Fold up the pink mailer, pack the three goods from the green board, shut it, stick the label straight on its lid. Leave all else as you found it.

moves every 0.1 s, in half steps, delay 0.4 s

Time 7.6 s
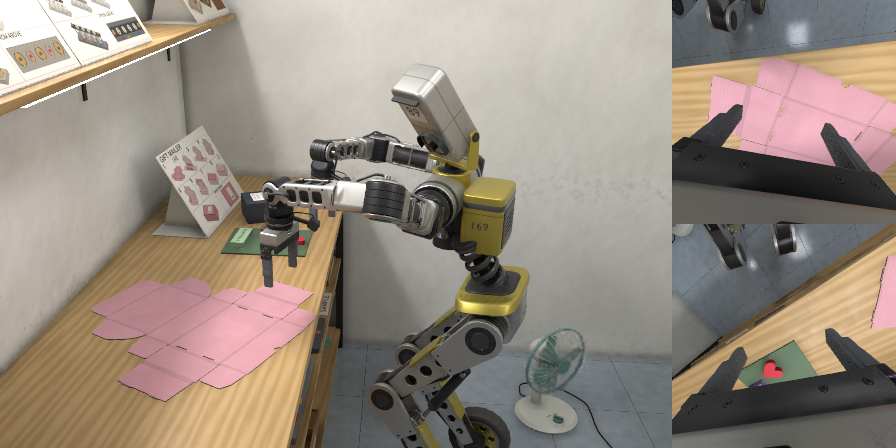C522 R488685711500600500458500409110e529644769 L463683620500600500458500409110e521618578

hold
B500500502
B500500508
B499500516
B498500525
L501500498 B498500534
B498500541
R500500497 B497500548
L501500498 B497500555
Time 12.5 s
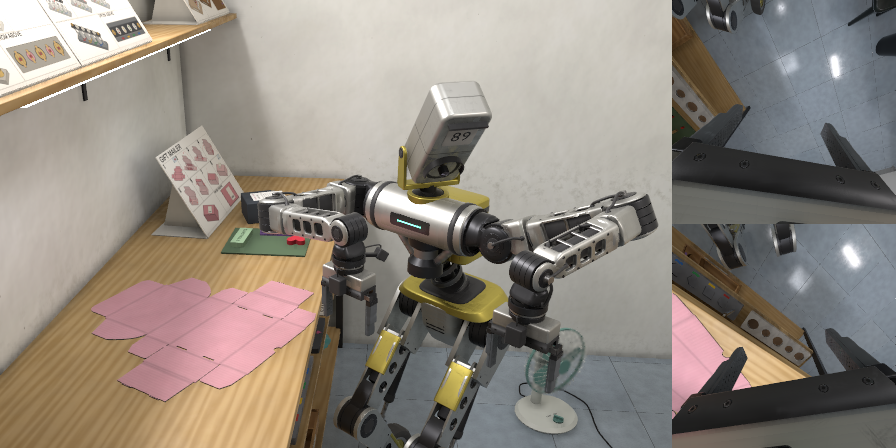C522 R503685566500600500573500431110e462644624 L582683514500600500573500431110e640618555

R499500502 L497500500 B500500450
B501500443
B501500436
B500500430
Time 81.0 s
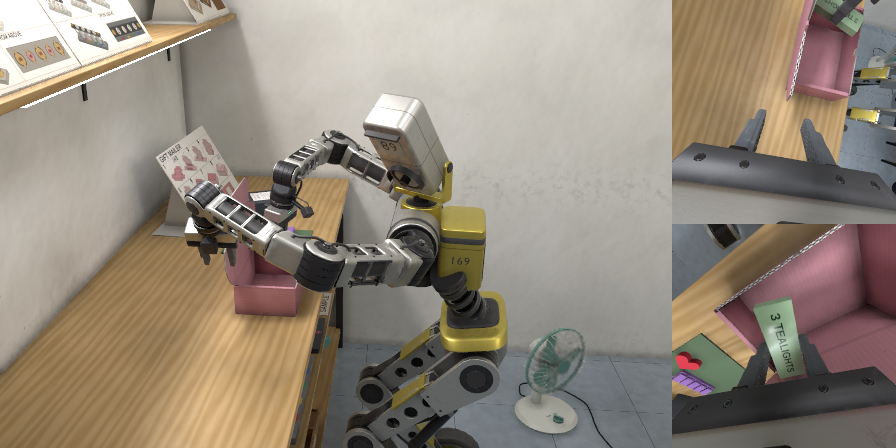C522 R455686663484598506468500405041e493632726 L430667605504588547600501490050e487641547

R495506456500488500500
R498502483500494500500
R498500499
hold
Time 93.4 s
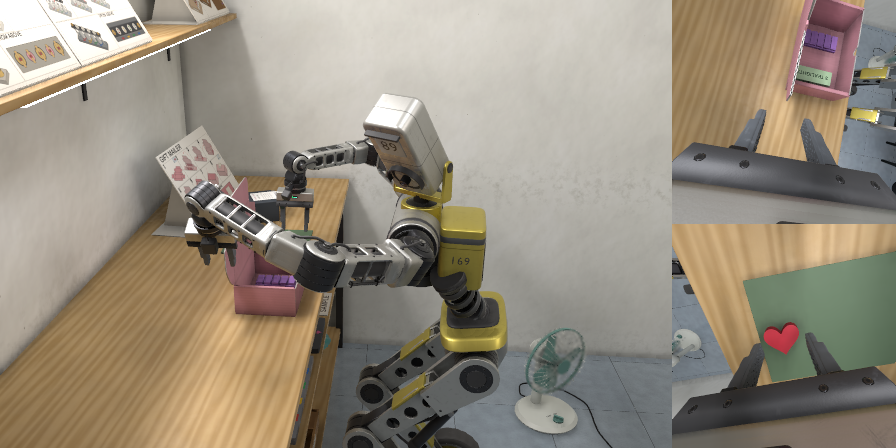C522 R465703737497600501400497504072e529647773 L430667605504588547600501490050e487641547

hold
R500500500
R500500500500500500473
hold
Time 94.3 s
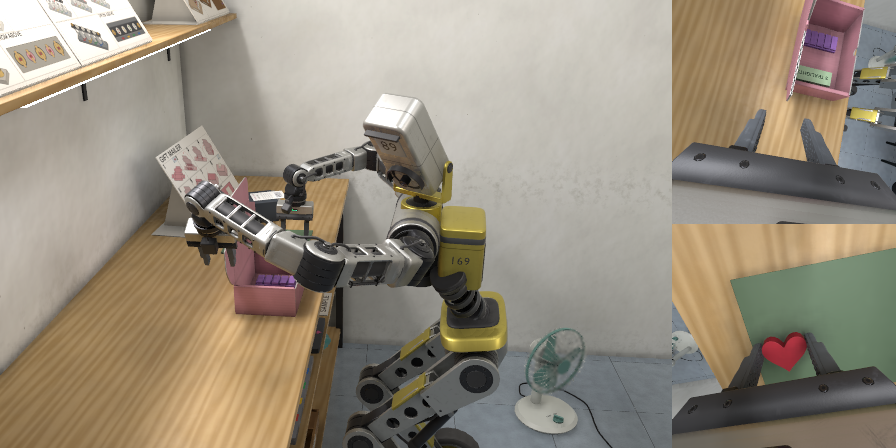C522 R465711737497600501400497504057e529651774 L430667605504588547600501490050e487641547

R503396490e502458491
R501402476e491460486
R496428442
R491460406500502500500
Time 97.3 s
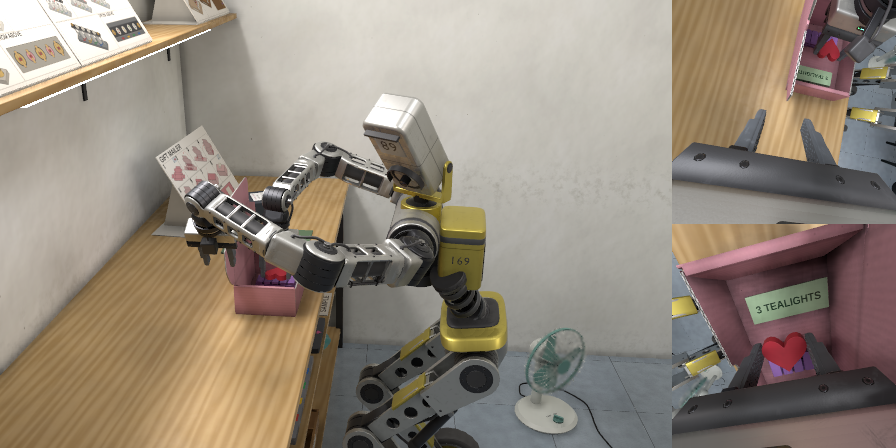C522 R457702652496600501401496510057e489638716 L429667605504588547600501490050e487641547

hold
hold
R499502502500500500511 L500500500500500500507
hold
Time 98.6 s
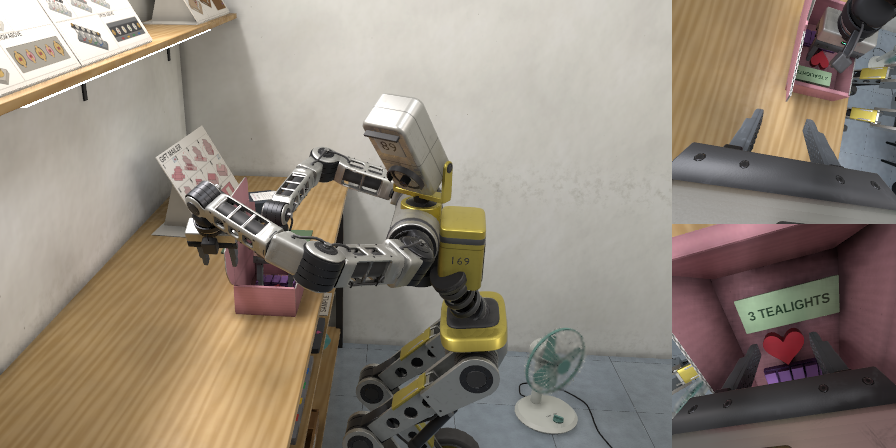C522 R457705652496600501401496510068e488640716 L430667606504588547600501490057e488641546

R508466612474498501500e551510631 L502502517
R509474614474498501500e562522627 L501502516
R509474617474500501500e567530616 L501502516
R506476618473500499500e572540604 L501504516
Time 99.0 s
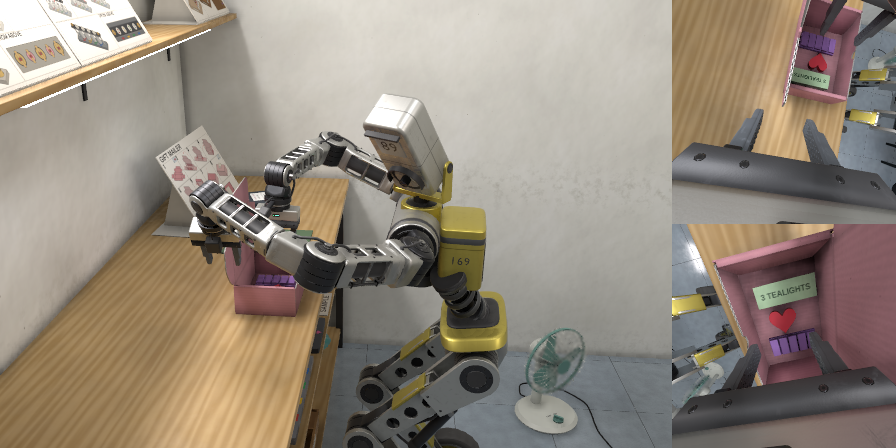C522 R458682661495600493401496510068e496631732 L431667609504588547600501490057e487641547

R507474616473500499500e575538590 L502504514
R495476609474500501500 L502504511
R469476594473500502500 L501500508
R439484567476498502500 L501502508
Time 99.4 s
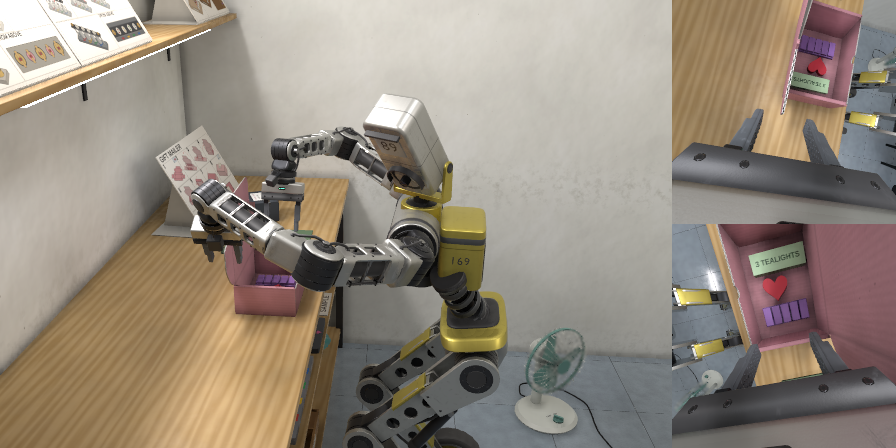C522 R460676682495597476401497510068e506635752 L432668612504588547600501490057e487641548

R415492536480498500500 L500502507
R416500499487500500500 L501502506
R438508463492500501500 L499502504
R467510445496500502500 L501500506
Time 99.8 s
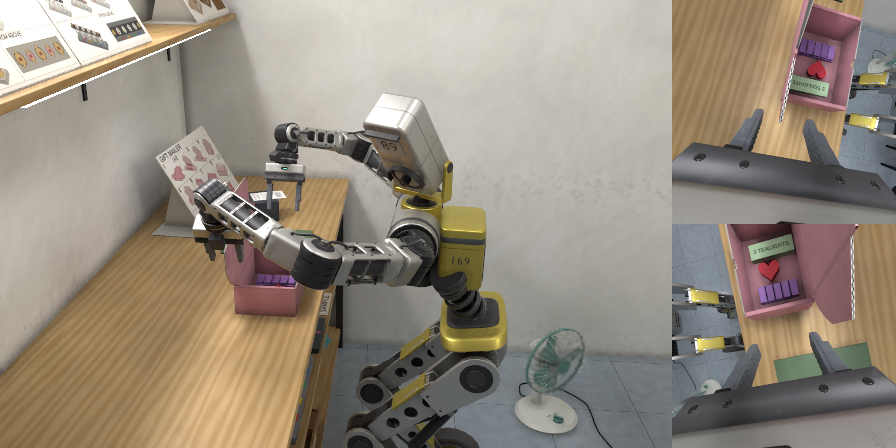C522 R458671705494590457401498510068e518643766 L432668614504588547600501490057e486641548

R487510445 L501500506
R496506462
R499504482
R501502496
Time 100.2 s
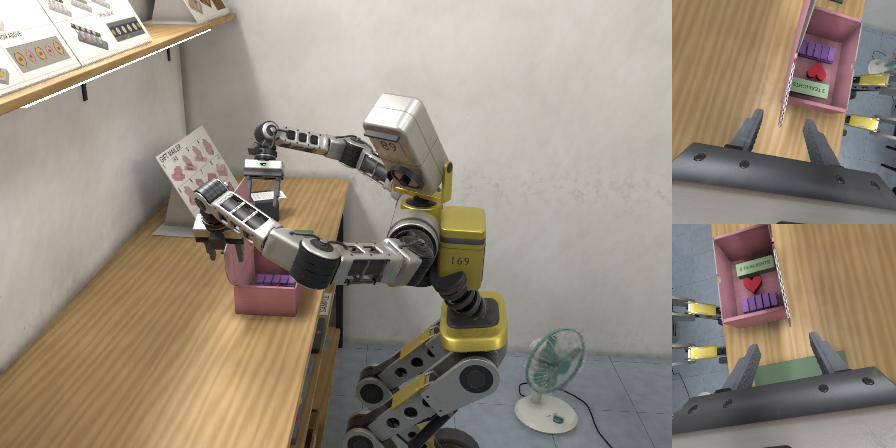C522 R442670706494585447400499509068e510645760 L432669616504588547600501490057e486641549

hold
L500500500
R500500500498500499460 L500500500500500500460
R500500500498500499460 L500500500500500500460
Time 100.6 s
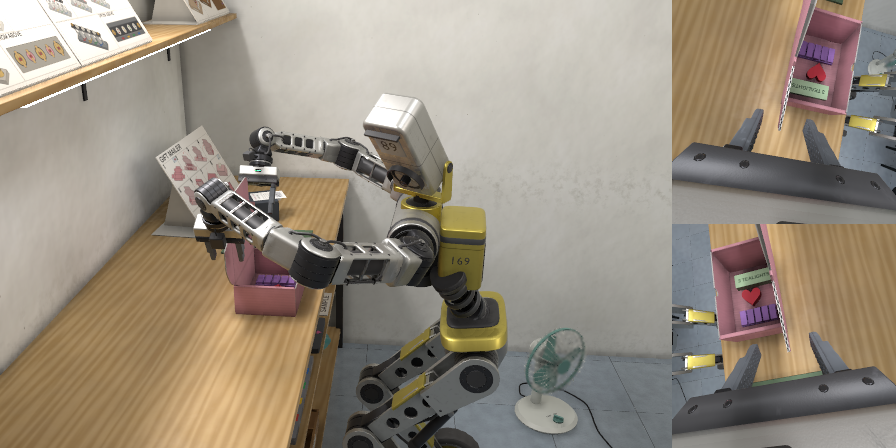C522 R440672698494584447400498509068e507646757 L432669617504588547600501490057e485641549

R500500500500500500460 L500500500500500500460
R500498500500500500472 L500500500500500500479
hold
hold
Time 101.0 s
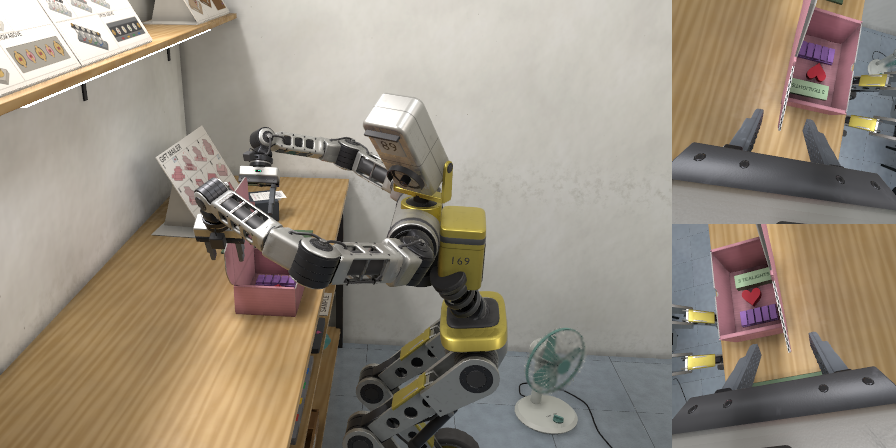C522 R441672698494584446400499509039e507646757 L432669617504588547600501490037e485641549

R506498499500514500500e516490512 L507500500500488500500
R518496496500536500500 L517498500500464500500
R524494491500552500500 L522496501500448500500
R518494486500558500500 L518494503501442498500
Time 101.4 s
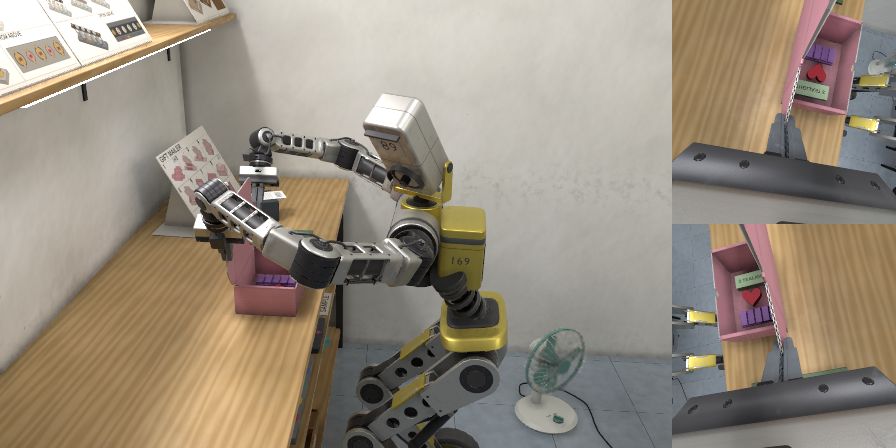C522 R441672698494584446400499509002e507646757 L432669617504588547600501490002e485641549

R510496483500560500500 L511496506500440497500e526486482
R506496479500560500500 L507496508501440498500
R504496475500558500500 L506496512500440500500
R501498473500558500500 L503498512500440500500
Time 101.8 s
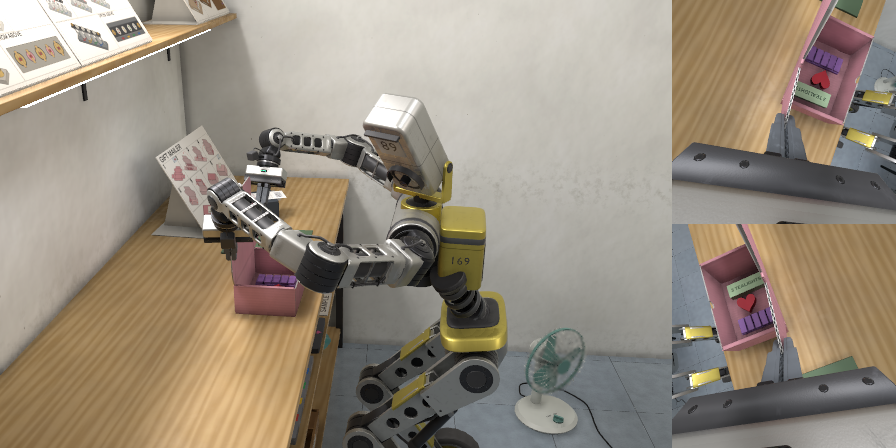C522 R444671697479584450407499536002e515643763 L435668617491588546598501517002e491641543

R497498470500558500500 L501498516500442500500
R496498469500558500500 L500498517501442498500
R491500468502558501500e479448452 L496498519501442498500e490462530
R488500466502558501500 L493498522500442500500e487456538
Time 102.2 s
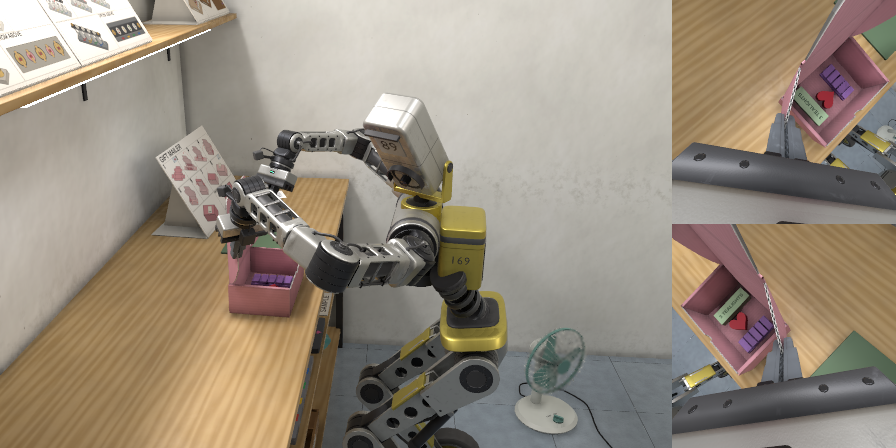C522 R445671693460584463431500573002e517637763 L437668618472588538582501558002e494637542

R487500465499558504500 L493500522502442504500e486458542
R484504465499558512500 L492504521504442511500
R484508468500550517500 L492508517505450516500
R485512474499536524500 L492512511506462522500
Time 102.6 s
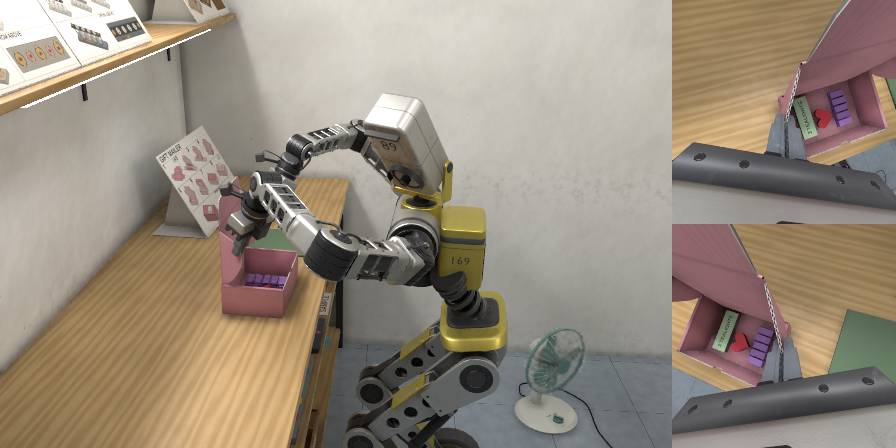C522 R445671688449584480463500593002e515629757 L437668621460588526555500584002e493633545

R483516480501524528500 L491516506507476528500
R480518483501516531500 L487518500507484530500
R476520485502508534500 L482520494507490533500
R474524488503502535500 L479524492505496536500
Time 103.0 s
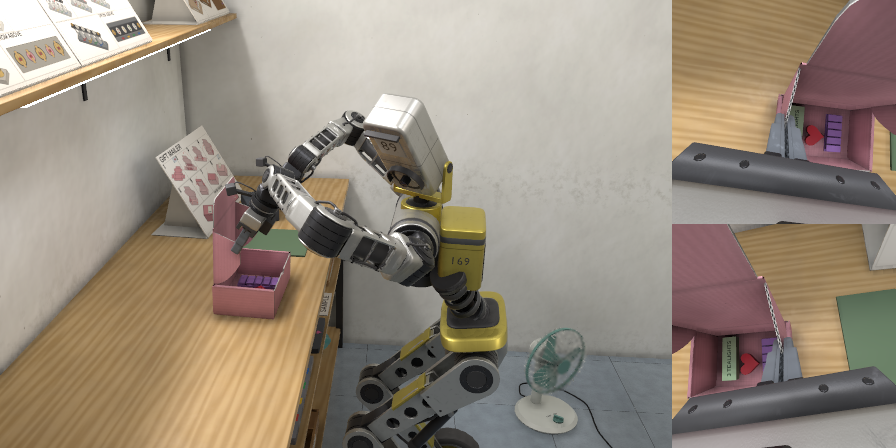C522 R441672680438578504506499600002e507620740 L435669625446584507513501599002e490624555

R473526489503500535500 L477526490502500537500
R474526491503500535500e475518471 L477526490503500535500e490522493
R476526492504500538500e471522468 L479526492505500536500e488526496
R478528493504500538500e467532467 L483528492504500538500e480532500
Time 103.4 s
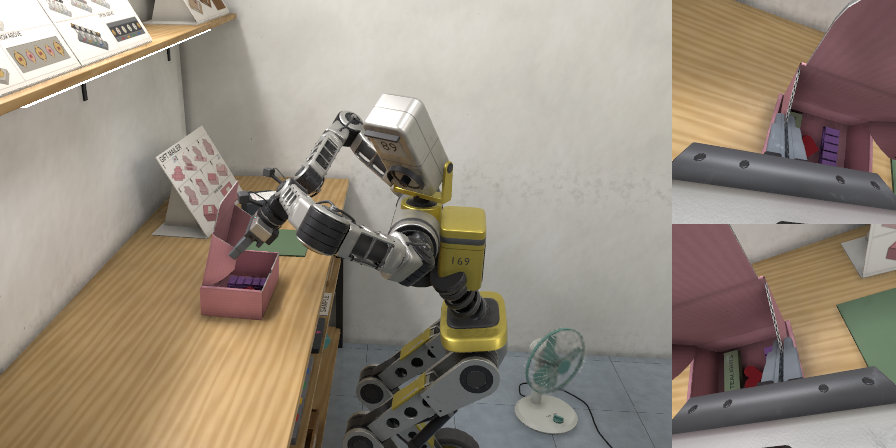C522 R437676677422562512516502599002e503621734 L432673625427569503503498600002e489627553

R482530494503500532500e469536469 L486530495502500534500e476536505
R488526496502500527500 L493528500502500527500e477526510
R494524498502500524500 L500528507503502522500e481472546
R497520498503500520500 L502520501503502520500e490422576
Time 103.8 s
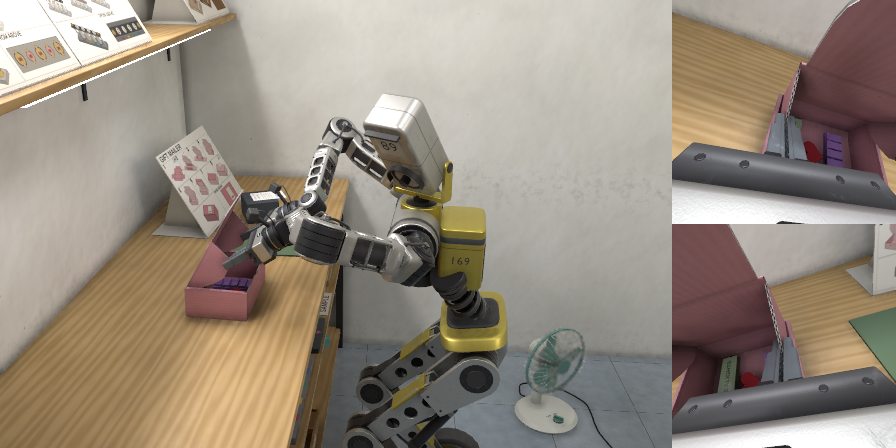C522 R432681675410542513515503599002e499624730 L428678623414550505503496600002e487631552

R498510499502498511500 L500508497e502434557
R500502497502498504500 L498500496500500503500
hold
L500498500
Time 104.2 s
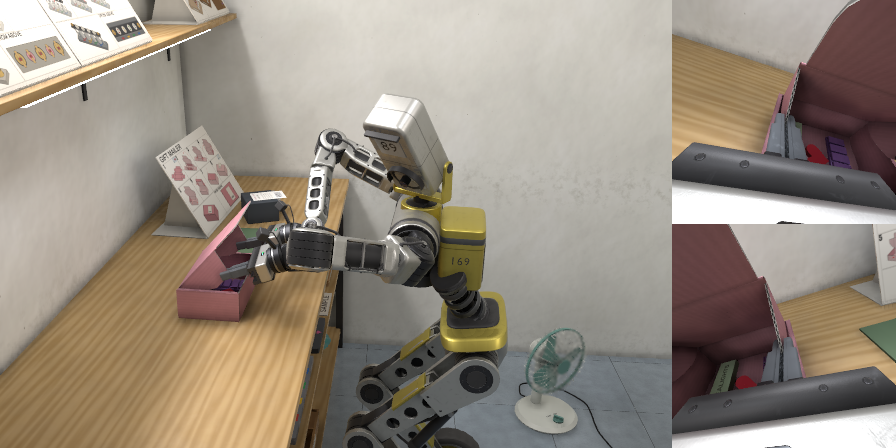C522 R429687674403522513515505599002e493631724 L426685623405531505504495600002e483633556

L500498500500500500540
L500498500500500500540
R500500500 L500498500500500500540
L500500500500500500519
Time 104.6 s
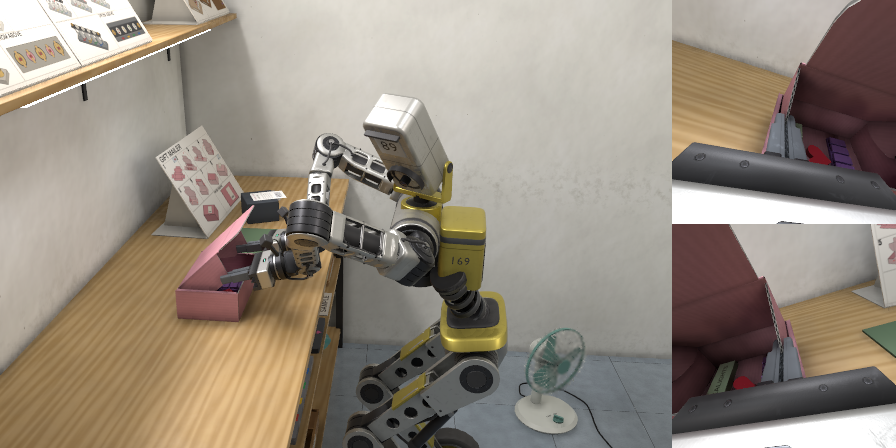C522 R429688674402518513514505599002e492633722 L426686622404526506504495600002e483625564

hold
hold
L508498499
L536490495e507514475
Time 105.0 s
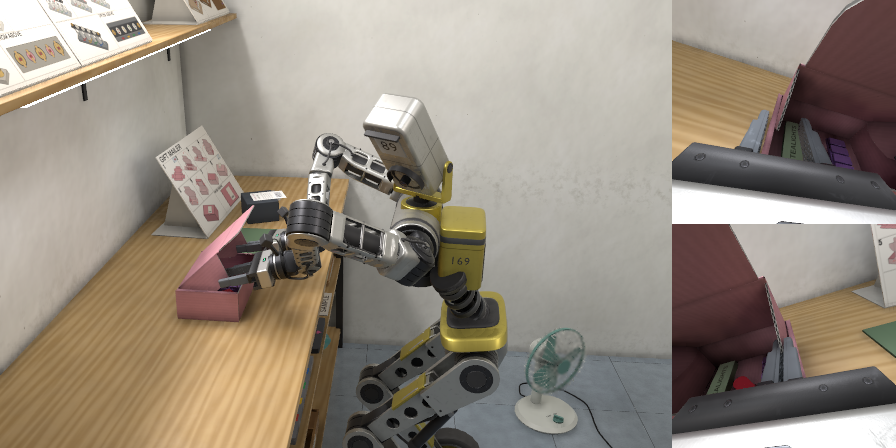C522 R429688674402518513514505599002e492633722 L426686622404526505504495600046e483625564

L552478481499500492500e527524438
L538468453495500471500e569528392
L518456433492502454500e602540372
L506450442478514453500e595532401
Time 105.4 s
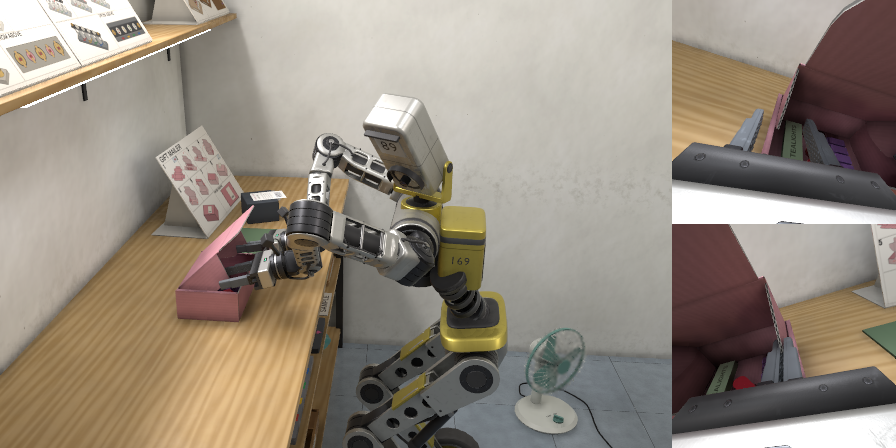C522 R429688674402518513514504599002e492633722 L428685622404526505504495600056e483625564

L497444465459534461500
L488444489445550473500e532496481
L486448502441556485500e500506497
L484456508440560490500e483504510
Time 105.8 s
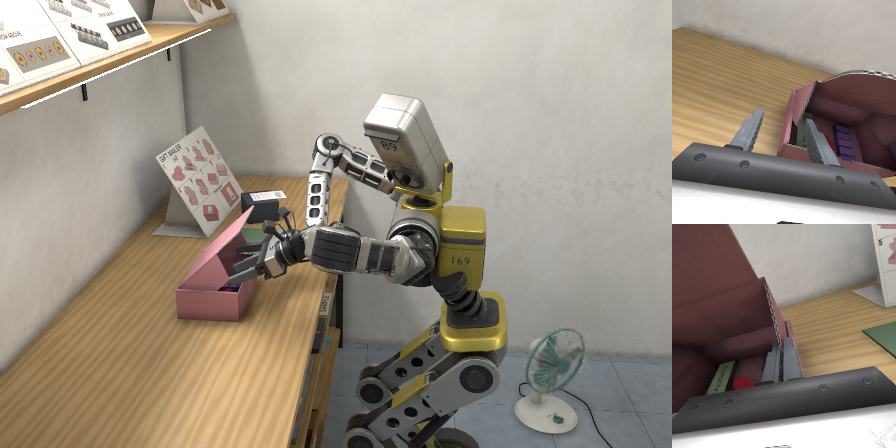C522 R429688674402518513514504599002e492633722 L435677612412548505504499600056e496631544

L483456510439560491500e484486518
L483454510439560491500
L484454508439560491500
L484454508439562491500
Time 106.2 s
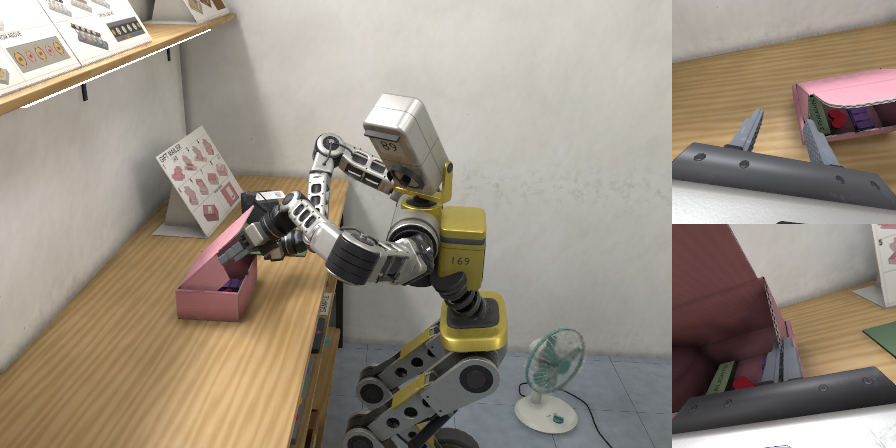C522 R429688674402518513514504599002e492633722 L433666610425565511540532586056e504633538

L483454510439560491500
L483468535450552480500
L486490572462540464500
L489510604476524452500e433456635
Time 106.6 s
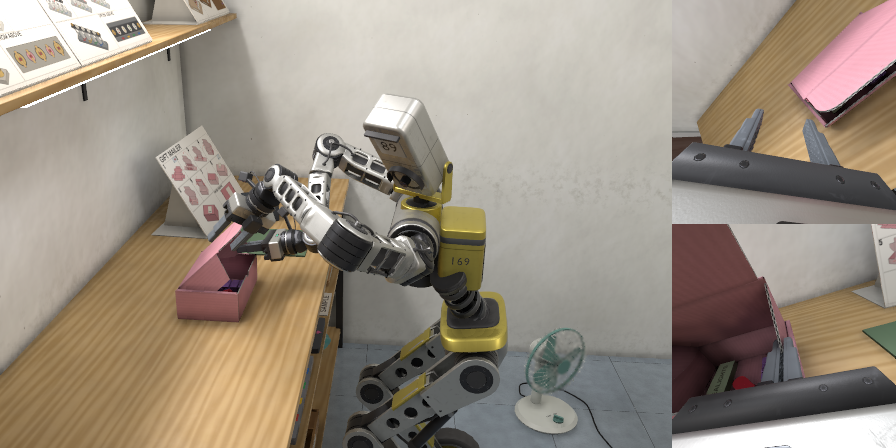C522 R429688674402518513514504599002e492633722 L428655612436576510575558533056e499626545

L493522618488510446500e431476651
L509536587495502456500
L527548538498500473500
L530554500
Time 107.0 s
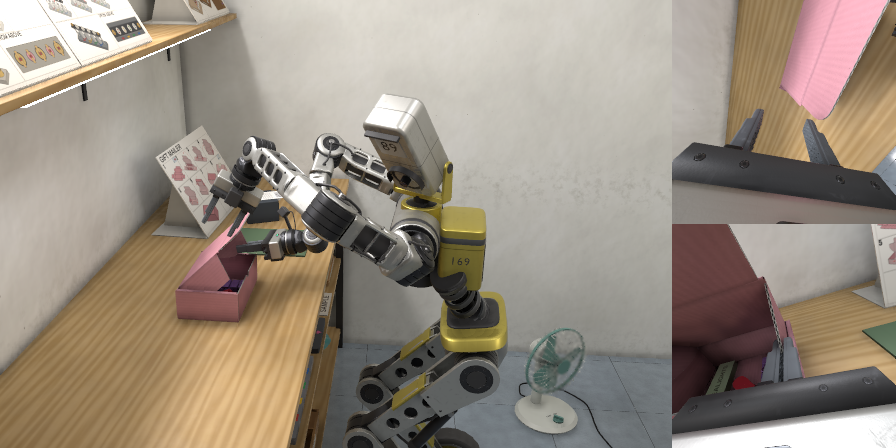C522 R429688674402518513514504599002e492633722 L426651622455589504589546494056e492619558

L524560495502500501500
L504566498503500510500
L486566499502500514500
L469558501500498503500
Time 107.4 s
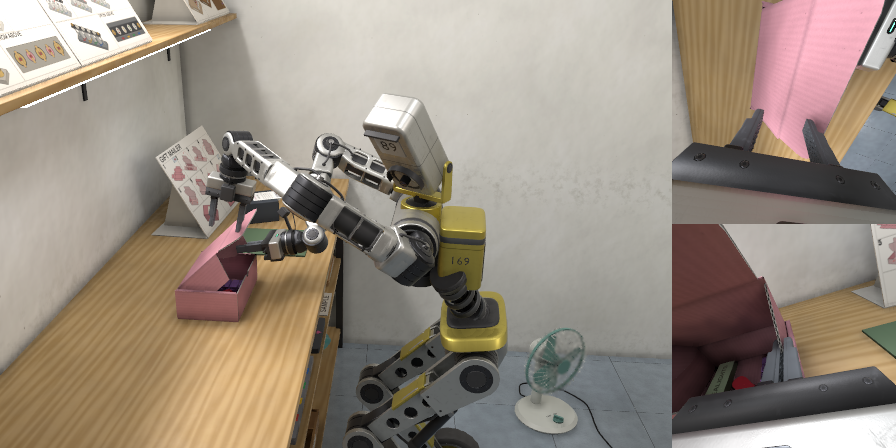C522 R429688674402517513514504599002e492633722 L429659637481598501598520491056e482617579

L458550503499498484500
L463534502499500482500
hold
hold
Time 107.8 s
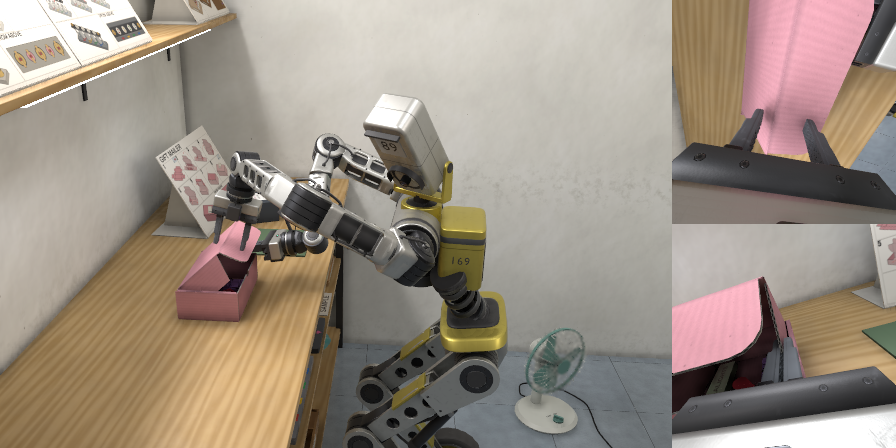C522 R429688674402517513514504599002e492633722 L429671637475597502596525490056e481621574

hold
R501498498499498502540 L494502498500498503488
R501498498499498502540
R500498500499500502540
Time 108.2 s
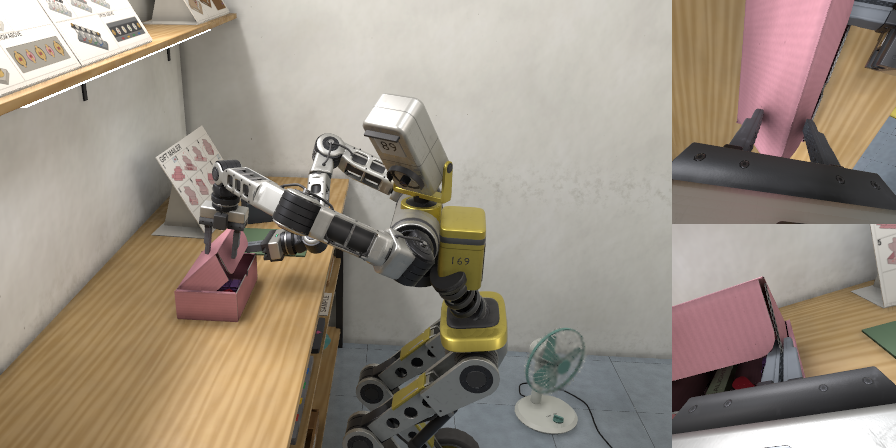C522 R429688674403518513514504599002e492633722 L424676637486599502599514490057e476625579

L500508500
hold
R511496496
R528494493 L501508498500502500500
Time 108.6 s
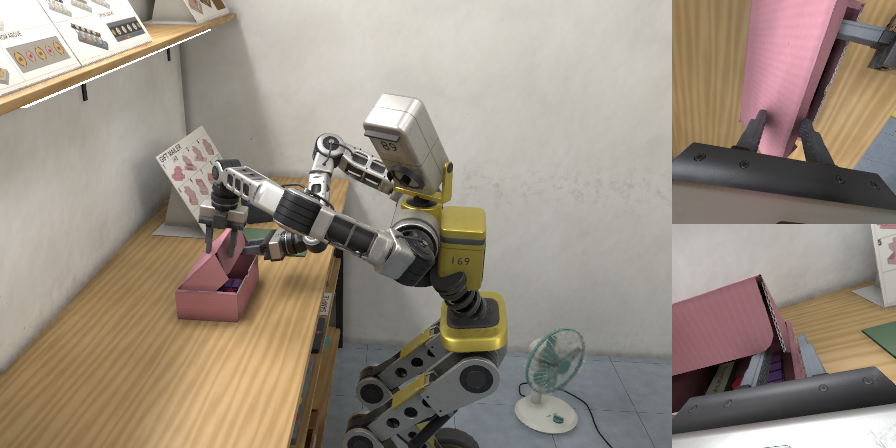C522 R429688674402518513514504599046e492633722 L424676637485599502598515491046e476625579

R540492490
R543490490500502500500 L497512498
R535484504499502492500 L500522497500498513500
R522476524497500480500e530462543 L505538496502496527500e517492465
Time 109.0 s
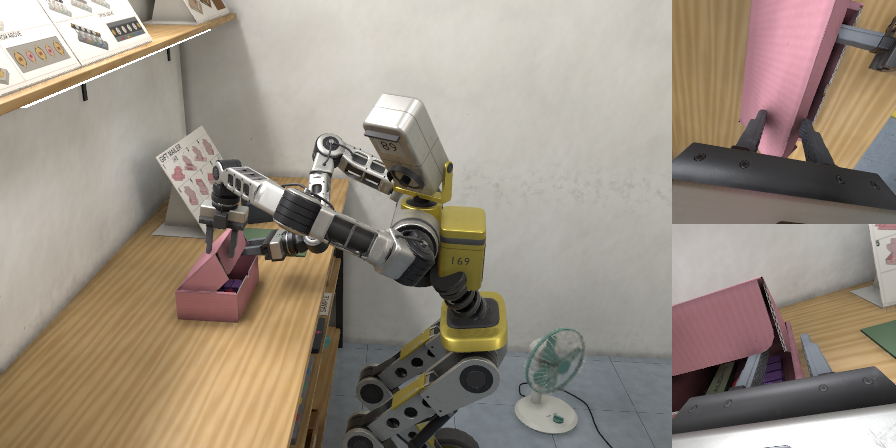C522 R432688674402518513514504599046e492633722 L424676637485599502598515489049e476625579

R514470541495500474500e545454564 L511548496504496538500
R512466547495502471500 L512556494504498538500
R513466550495502471500 L510566487500498533500
R510464553493504472500 L508578483497496530500
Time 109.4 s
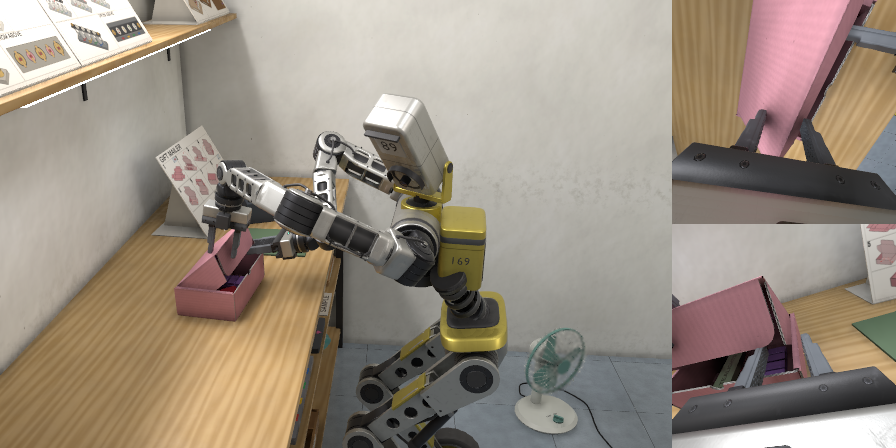C522 R438686674404523514515503599047e492632722 L425676637480598502597521488049e477625577

R508470539493502482500 L507570488496498519500
hold
hold
hold
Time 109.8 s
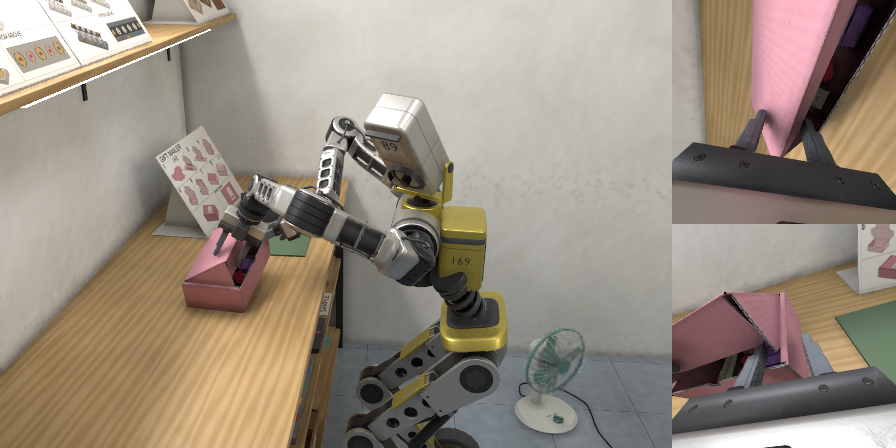C522 R441681684413547514516502599047e504622739 L427683637447585507584553492048e482622568

R504502505501500506500 L504514498498500499500
R508508509502500507500 L505504504500502507500
R510518513502500507500 L506502509500504507500
R507526518e496508505 L505502514499504502500
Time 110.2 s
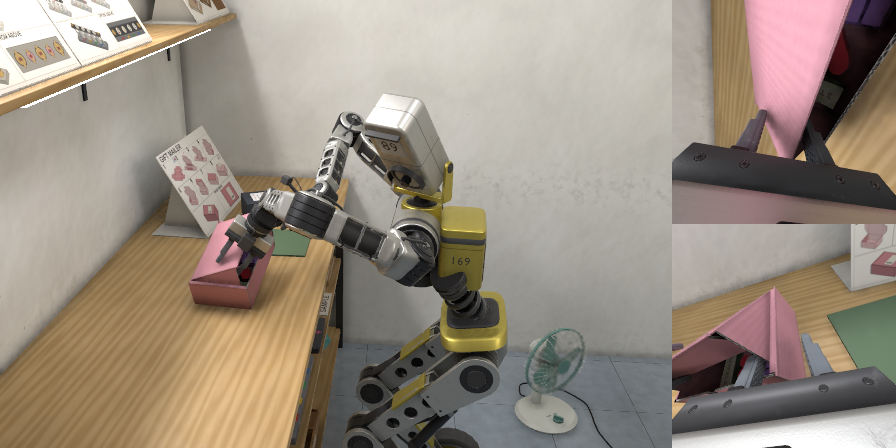C522 R442679685414550513516502599047e507622741 L428685637443582507581558492048e482622567

R504534521500502503500 L506504519498506499500
R504538521500504503500 L507504520500506500500
R504540521502504501500 L507506520500506500500
R504538518502502501500 L506506519500506500500
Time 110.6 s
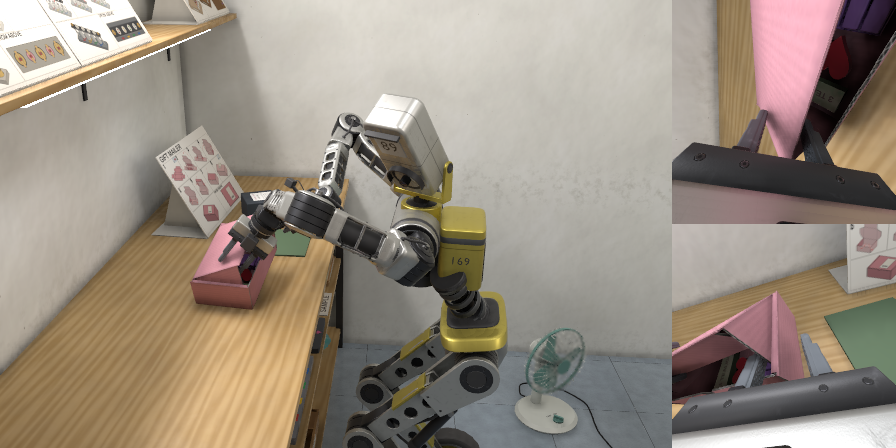C522 R443681687412546514516501599046e506622742 L429685639439579508578561490046e483622568

R504532515502502501500 L504506518500506500500e499494514
R502526511502502501500 L504504515500506500500e500494513
R502518507 L503504510e498498509
R502512504 L502504507e496502505
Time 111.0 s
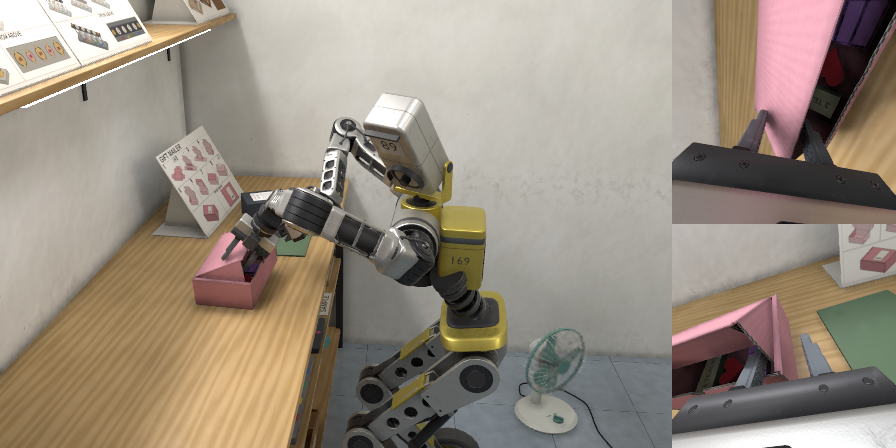C522 R444689692412545516519501598046e504626743 L430686643440579510578561487045e481622570

R500506503
hold
R499502502500502500500 L500502500498502499500
hold
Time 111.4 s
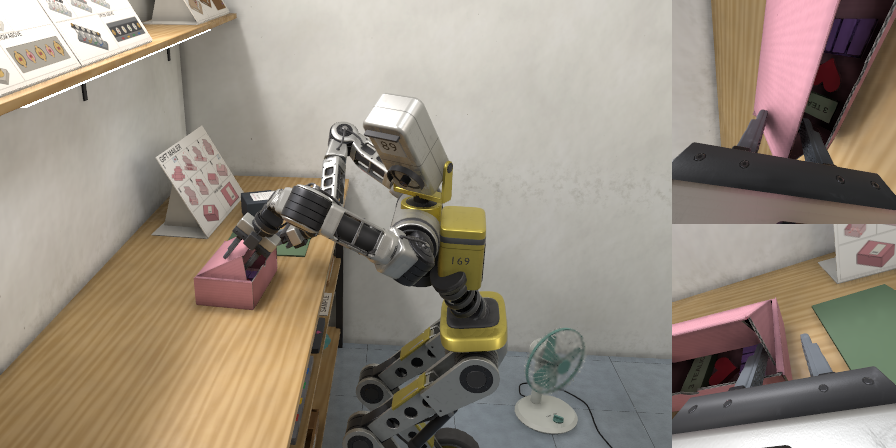C522 R445694694412544518519500598046e503630744 L431687646440579512578561484046e481621573

hold
R505496496 L497496500498500493500
R513490492e504486495 L496492502497500488500
R527482491498500493500e512476497 L497492500
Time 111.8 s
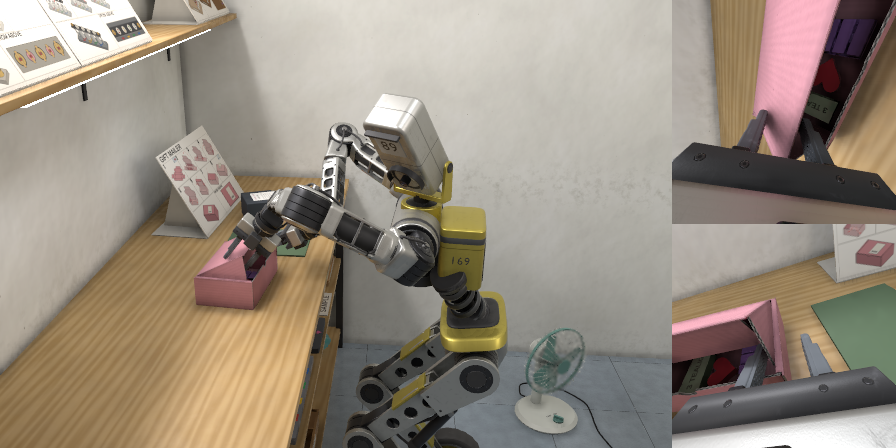C522 R445695694412544518520500598046e502630744 L431687646440579512578561484046e481621573

R541476489496500485500 L500498500501500496500
R551472489495500474500
R553474490494500465500 L502500501500500497500
R547478498493500462500 L510498500497500490500
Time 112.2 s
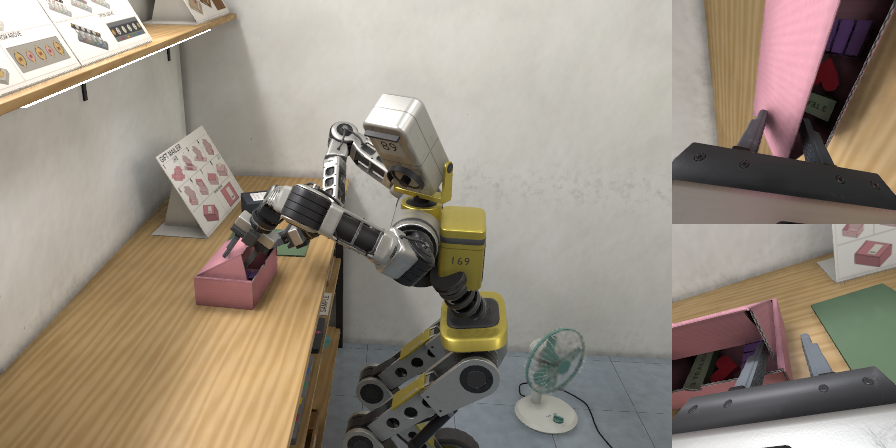C522 R447693693412544518520500598046e503629743 L430686646445583511581556483046e481621573

R538482513493500462500e547480533 L523496500494498481500
R525480537494500465500 L528502499496498485500
R514474558493500467500 L526510499
R502474570493500470500 L517520498501500508500
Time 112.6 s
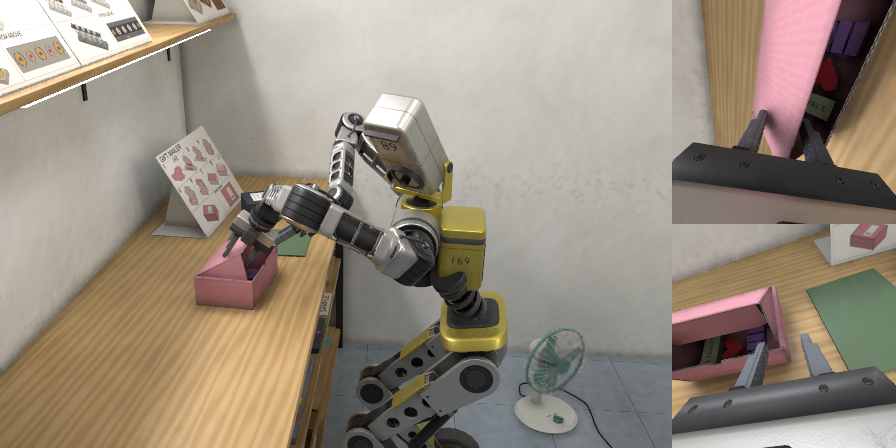C522 R458687691425565516520499598046e511622747 L431685646448585510583553483046e481621574

R492474570495500476500 L508524499502500517500
R492484544498500486500
hold
L500504500
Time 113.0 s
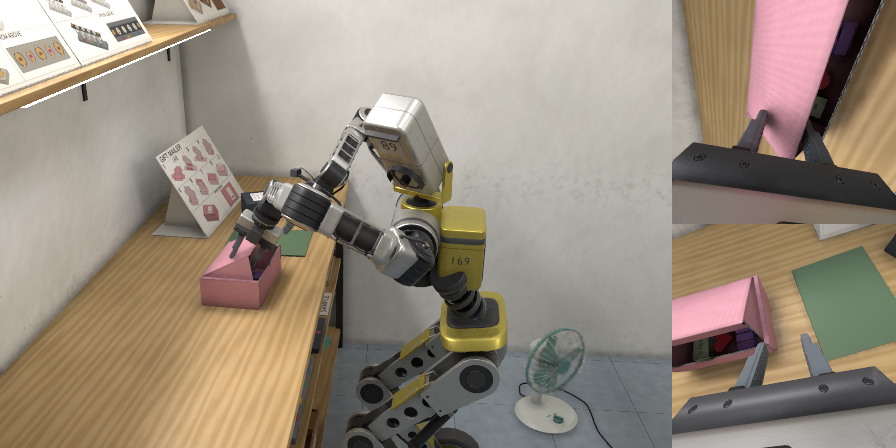C522 R461682702443581512520500598046e523623759 L436687646451587509585550483046e481620573

L500504500500500500500
hold
hold
R497502558520476507500 L511504498497498478520
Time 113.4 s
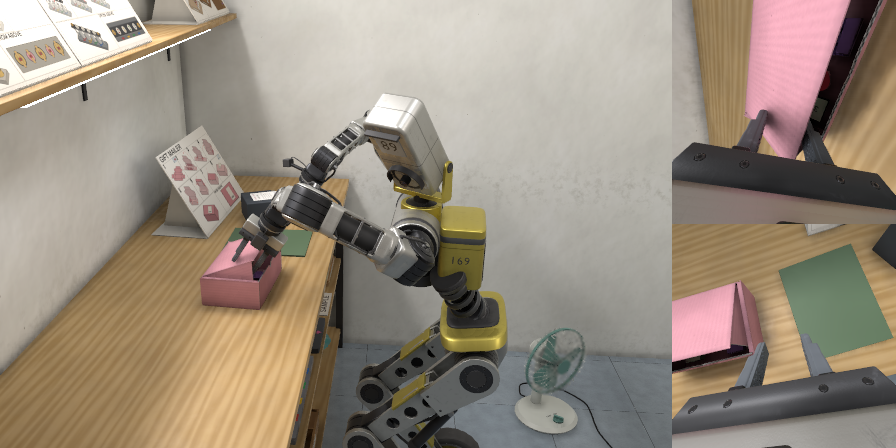C522 R460680708448585511520499598046e527625763 L436688646446584510582554484046e481620573

R496502615538454516500e588554569 L522506497493496457500
R498504642546444519500e616580578 L526504499490496447500
R499502634547442521500e623598566 L524506501490498447500
R502500630548444519500 L518516499491500448500
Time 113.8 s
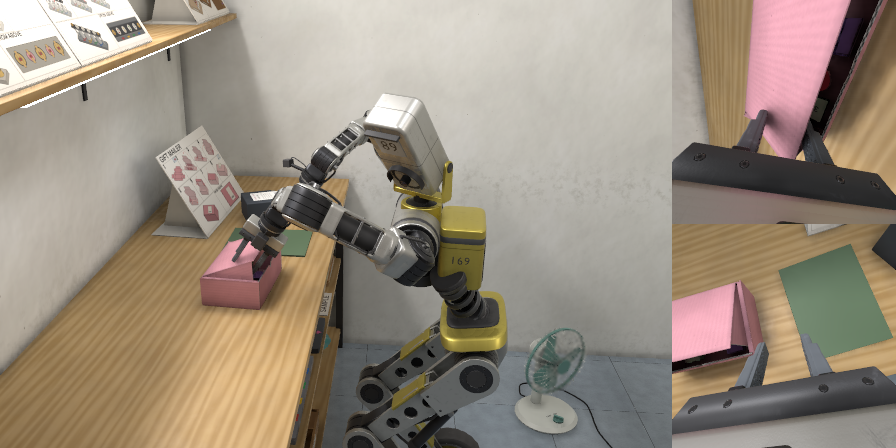C522 R460680708447584511518498598046e527625762 L437689646447584510583554484046e481620573

R507498623547446518500 L513526500492500451500
R506498618542450517500 L506528499494500465500
R504500614541450516500 L500526500496500482500
R506498608541452516500 L498520499
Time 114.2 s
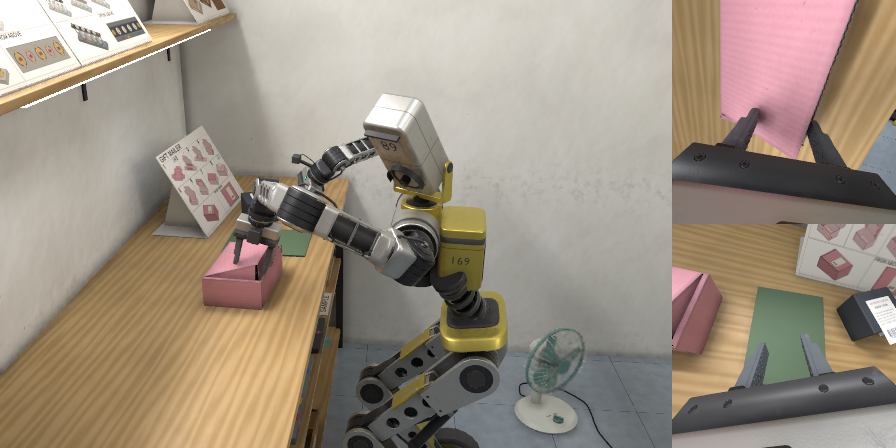C522 R460680740429570512477462590046e555646779 L442690645485599502597515484066e477624578

R506496602538456516500e552546487
R505498596536458515500
R503502592536460515500
R502504590535460514500
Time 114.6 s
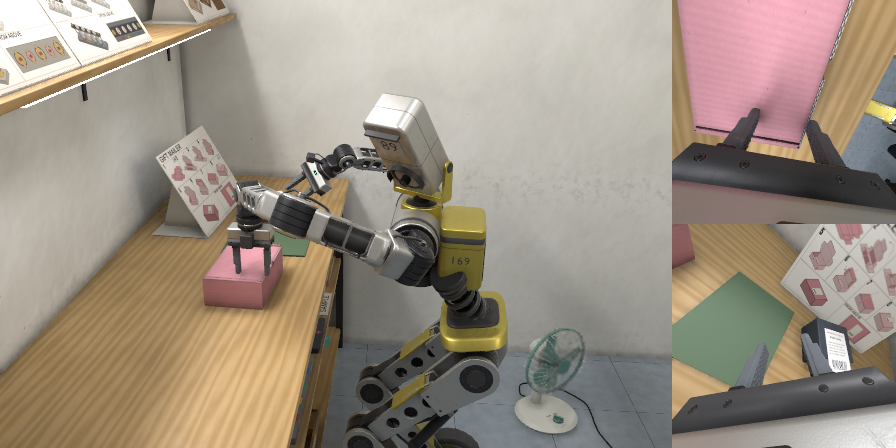C522 R461680764419558503456435562046e573667779 L443694645501600500599499484066e473629581

R504508588536460512500
R502510587536460512500
R502516587535458514500
R502518584532460514500
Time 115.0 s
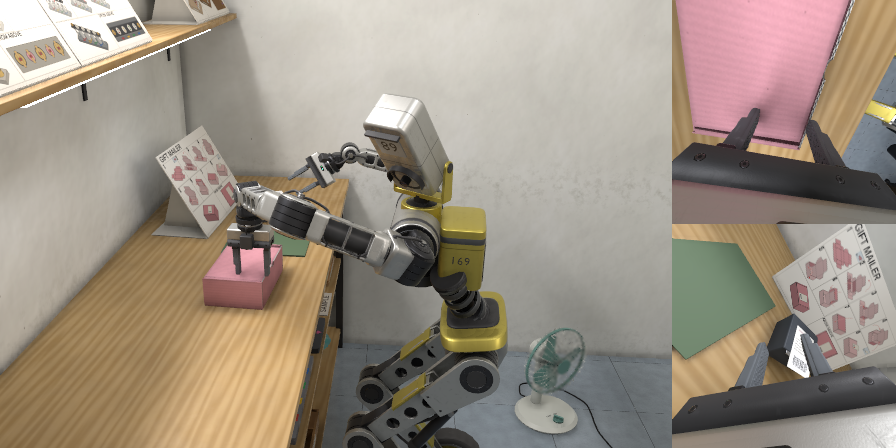C522 R462680784414550491450418529046e578671778 L443694645501600500599499484066e473629581

R493516560526472512500
R480514530515486506500
R481512508506494502500
hold
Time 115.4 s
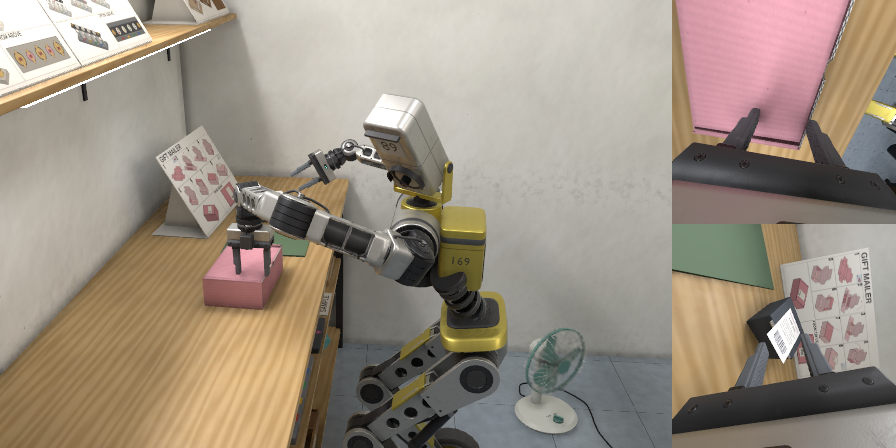C522 R463683801414545478454411498046e575668779 L443694645501600500599499484066e473629581

hold
hold
R475516493 L500494500
R452530487 L500478500
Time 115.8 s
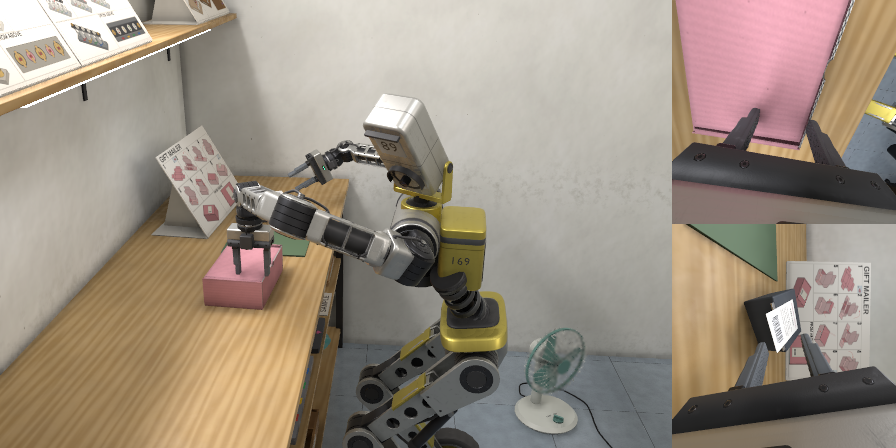C522 R460685806414544473459410485046e567662781 L443694645501600500599499484066e473629581

R445528483e455484503 L500466500e509482502
R455516486e462494501 L500466500e509482502
R472508491 L500478500e506488502
hold
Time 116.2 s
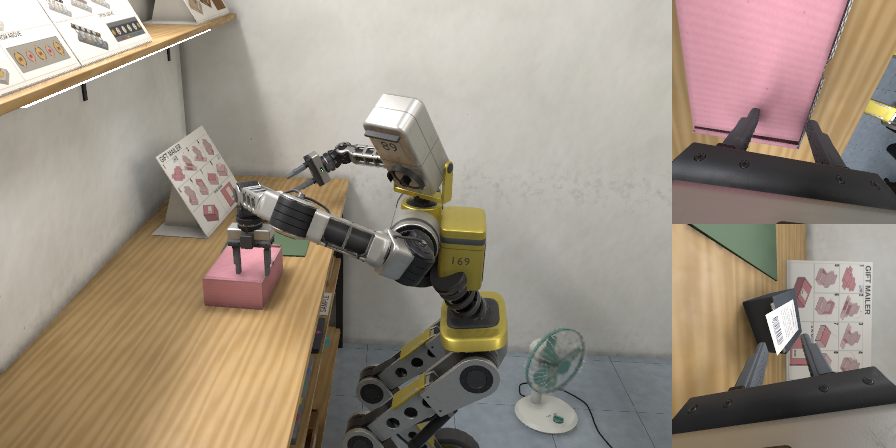C522 R457688805414544473459410485046e566661781 L443693645502600499599498484066e473629581

hold
hold
R500502500500500500460 L498500499500500500462
R500500500500500500460
